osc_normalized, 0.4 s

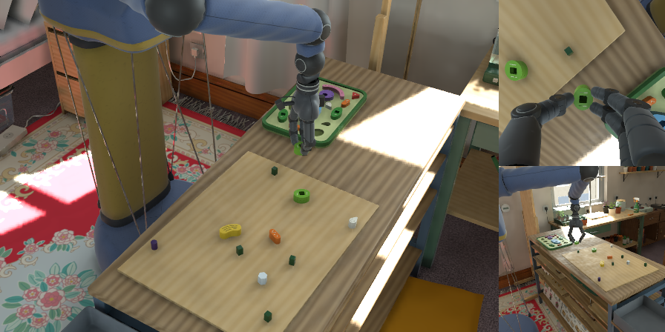R 684 -69 80, -1 -1 -100, -76 66 0, 28, tips 0 -25 176, 15 25 178, -15 25 178. Base. Camera 1456 -1329 1185, -47 62 -63, 79 61 1

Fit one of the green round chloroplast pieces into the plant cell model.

[-0.161, 0.542, -0.005, 0.000, -0.010, 0.287, 0.83, 0.000, 0.000, 0.000, 0.000, 0.000, 0.000, 0.000, 0.000, 0.000, 0.000, 0.000, 0.000]
